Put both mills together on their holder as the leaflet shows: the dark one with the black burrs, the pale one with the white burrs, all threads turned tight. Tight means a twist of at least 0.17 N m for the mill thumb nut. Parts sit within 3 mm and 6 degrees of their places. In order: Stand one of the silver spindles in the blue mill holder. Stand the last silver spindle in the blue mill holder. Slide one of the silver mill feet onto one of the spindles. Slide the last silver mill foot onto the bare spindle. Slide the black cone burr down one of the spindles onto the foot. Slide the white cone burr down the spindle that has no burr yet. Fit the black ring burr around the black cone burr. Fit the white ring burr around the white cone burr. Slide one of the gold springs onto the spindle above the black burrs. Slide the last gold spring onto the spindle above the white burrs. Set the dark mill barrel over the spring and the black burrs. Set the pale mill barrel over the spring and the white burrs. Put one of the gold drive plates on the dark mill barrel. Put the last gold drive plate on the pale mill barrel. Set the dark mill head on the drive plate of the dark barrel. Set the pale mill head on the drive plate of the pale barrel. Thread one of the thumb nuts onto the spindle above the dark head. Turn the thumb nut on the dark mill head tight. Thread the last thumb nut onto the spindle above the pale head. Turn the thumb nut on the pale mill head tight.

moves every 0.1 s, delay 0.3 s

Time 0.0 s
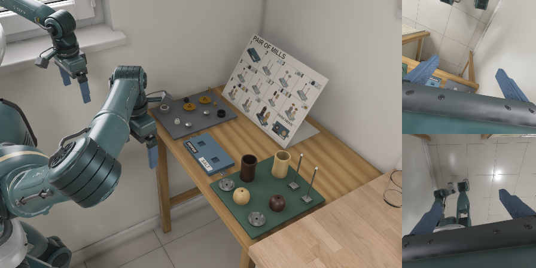C541 R466667422501600500567500426110e460605347 L410666486500600500433500574110e342594512

hold
B501499499
B504496497
B508491493
B511487489
B515483486
B518479483
B522475480
B524471477
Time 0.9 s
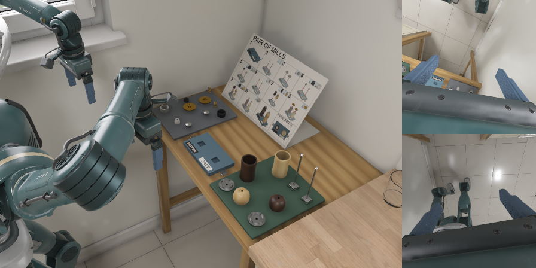C541 R472667419501600500565500424110e465604344 L417666484500600500435500576110e352594511

B527468475
B529466474
B530465472
B531463470
B532461469
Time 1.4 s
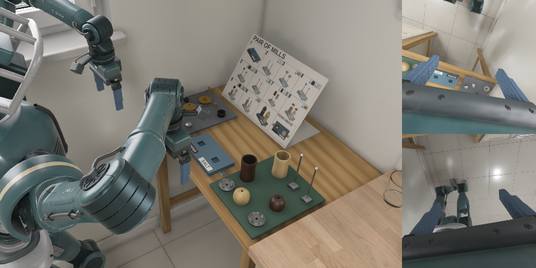C541 R491667407501600500559500419110e479605332 L442666476500600500441500581110e381594509

B533460469
B534460468
B533461469
B532462470
B531464471
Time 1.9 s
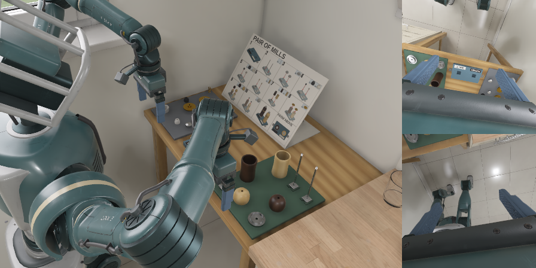C541 R516667388501600500549500413110e496605314 L476666462500600500451500587110e419594501

B530465472
B528467474
B525470476
B522474478
B520477481
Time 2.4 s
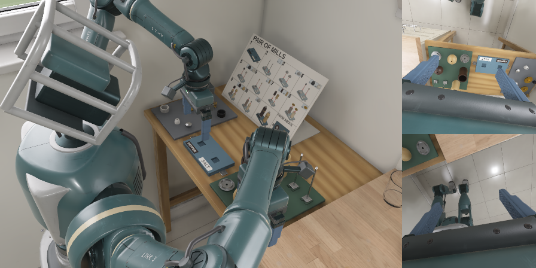C541 R538667367501600500539500408110e510605296 L506666445500600500461500592110e453594491

B517481485
B513485488
B509489491
B506494495
hold
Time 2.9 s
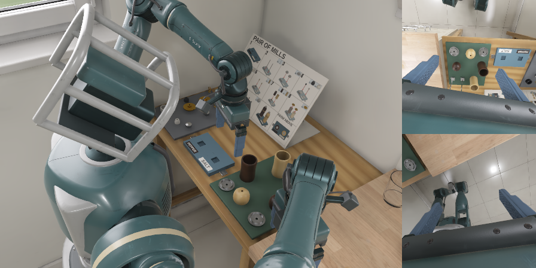C541 R552667352501600500532500405110e517605285 L525666433500600500467499594110e473594482

hold
hold
hold
hold
hold
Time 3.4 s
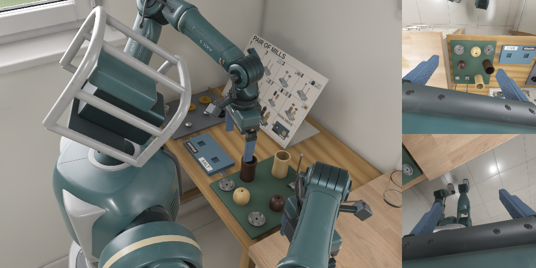C541 R553667350501600500531500405110e518605283 L528666431500600500468500595110e476594481

hold
L500500500500499500460
L503502501500495501460
L507504504499489501460
L512507507498478502460e508505501
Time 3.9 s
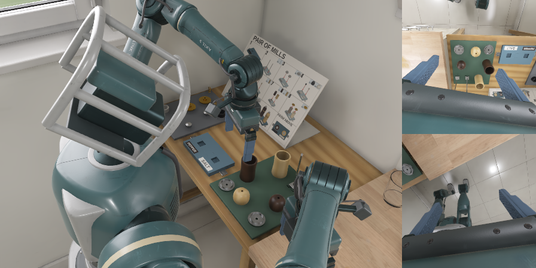C541 R553667349501600500531500405110e518604283 L528666430500600500468500595110e476594481

L517510510497468504460e513509503
L522513512496460505460e515510503
L526515513496455504460e515514507
L528515514495453503460e514520513
L528515514494452502500e512522516
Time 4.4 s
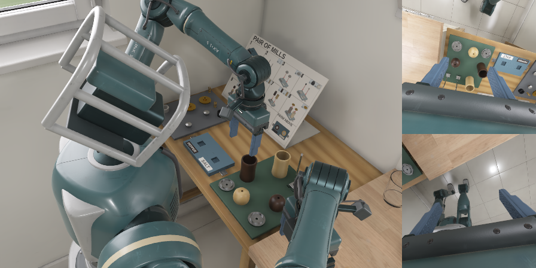C541 R553667349501600500531500405110e518604283 L534670434496600496435500576066e481597482

L528515514493452501500e508520515
L529515514493452500500e506518514
L530515514494452499500e504517513
L531515515494452497500e503515511
L531515516495453496500e503513508
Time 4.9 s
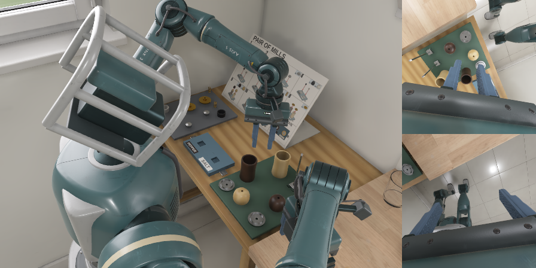C541 R554667349501600500531500405110e518605283 L549678441500598483400500499022e487608489

L531515517495452496500e504512507
L530515518496452495500e506512505
L530516518497452494500e509510500
L530517519498452493500e513510496
L529517519499453493500e517512494
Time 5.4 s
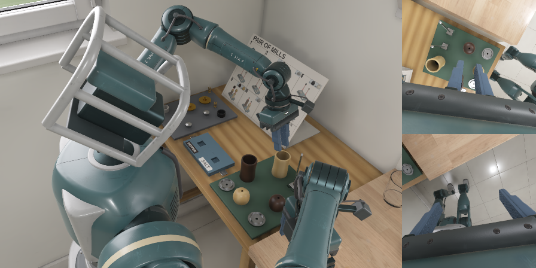C541 R553667349501600500531500405110e518604283 L565687449522596483438500422022e490615493

L526516518500457494500e519511490
L521516516500463495500e519510488
L514514511500475496500e514508491
L508510506501486497500e509508496
L503506502501494499500
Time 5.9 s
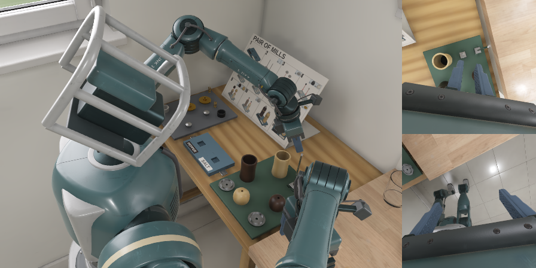C541 R553667349501600500531500405110e518605283 L580696459538592507516501401022e498621489

hold
L500500500
hold
L500501500
L500506500
